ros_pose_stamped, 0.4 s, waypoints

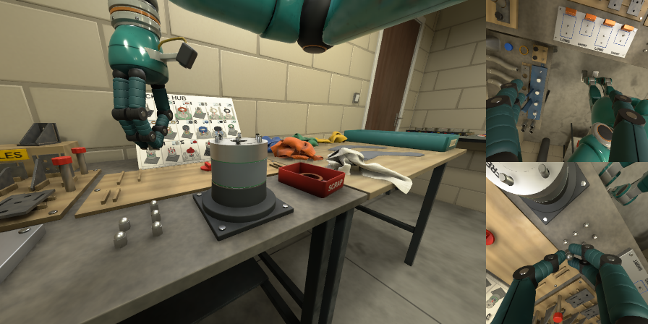R 474 -119 986, 0 0 -100, -68 73 0, 2, tips 0 -9 145, 12 11 146, -12 8 147. L 339 403 1263, 0 0 -100, 0 -100 0, 126, tips 0 75 145, 12 -74 147, -12 -74 147. Base. Head -40 15. Camera 175 -60 1019, 74 -62 -26, -64 -77 0
right_pose: {position: {x: 0.4744, y: -0.1188, z: 0.9865}, orientation: {x: -0.367, y: 0.930, z: 0.000, w: 0.002}}
right_gripper: {position: 0.0016}
right_thumb: {thumb_x: 0.0000, thumb_y: -0.0095, thumb_z: 0.1452}
right_index: {index_x: 0.0115, index_y: 0.0105, index_z: 0.1460}
right_middle: {middle_x: -0.0115, middle_y: 0.0080, middle_z: 0.1465}
left_pose: {position: {x: 0.3391, y: 0.4028, z: 1.2627}, orientation: {x: 1.000, y: 0.000, z: 0.002, w: 0.000}}
left_gripper: {position: 0.1261}
left_thumb: {thumb_x: 0.0000, thumb_y: 0.0751, thumb_z: 0.1455}
left_index: {index_x: 0.0115, index_y: -0.0740, index_z: 0.1466}
left_middle: {middle_x: -0.0115, middle_y: -0.0740, middle_z: 0.1466}
base: {forward: 0.0000, left: 0.0000, turn_left: 0.000}
head: {pan: -0.698, tilt: 0.262}

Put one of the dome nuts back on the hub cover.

right_pose: {position: {x: 0.4431, y: -0.1844, z: 1.0285}, orientation: {x: -0.661, y: 0.750, z: 0.000, w: 0.000}}
right_gripper: {position: 0.0000}
right_thumb: {thumb_x: 0.0000, thumb_y: -0.0035, thumb_z: 0.1431}
right_index: {index_x: 0.0115, index_y: 0.0056, index_z: 0.1443}
right_middle: {middle_x: -0.0115, middle_y: 0.0031, middle_z: 0.1446}
left_pose: {position: {x: 0.3390, y: 0.4028, z: 1.2629}, orientation: {x: 1.000, y: 0.000, z: 0.002, w: 0.000}}
base: {forward: 0.0000, left: -0.0001, turn_left: 0.000}
